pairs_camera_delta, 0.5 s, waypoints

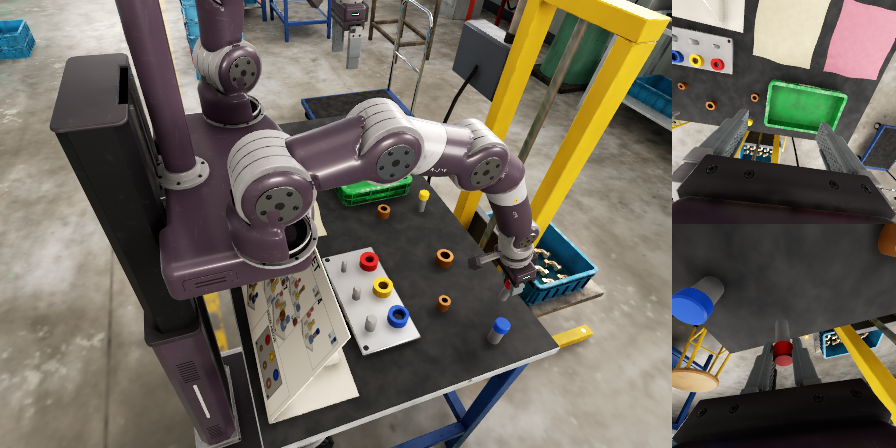R 428 146 981, 28 61 74, -25 -70 67, 25. L 22 -417 995, -5 71 70, -33 -68 66, 94. Base. Camera 1660, 5 -71 -70

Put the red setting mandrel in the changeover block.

R: position x=-181 y=-65 z=+24 rotation rx=+3.4 ry=-2.6 rz=+6.3 grip=-25 | L: position x=-1 y=-1 z=+1 rotation rx=+0.0 ry=+0.1 rz=-0.1 | base forward=+0 left=+0 turn_left=+0.0
